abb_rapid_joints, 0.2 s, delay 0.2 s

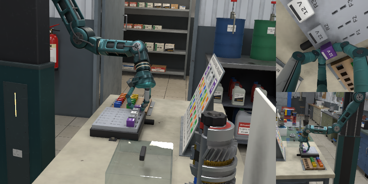R joints 90 24 67 -30 -67 -126, 35 -469 64, 3 3 -100, 74 67 4, 14, tips 0 -5 151, 30 18 151, -5 3 151. Torso joints 812. Base. Camera -1278 -896 480, 92 31 -25, 33 -94 5
MoveAbsJ [89.9,23.5,67.3,-29.9,-66.7,-125.8], vmax, fine, tool0;
g_MoveTo 14.1;
Set_thumb [0.0,-5.2,150.5];
Set_index [30.4,17.5,150.6];
Set_middle [-5.0,2.9,151.2];
Set_torso [811.8];
Set_base [0.0,0.0,0.0];

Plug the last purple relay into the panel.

MoveAbsJ [90.0,23.0,67.6,-29.7,-66.3,-125.7], vmax, fine, tool0;
g_MoveTo 35.8;
Set_thumb [0.0,26.9,125.5];
Set_index [-12.6,-7.5,123.1];
Set_middle [32.3,-18.7,108.5];
Set_torso [810.9];
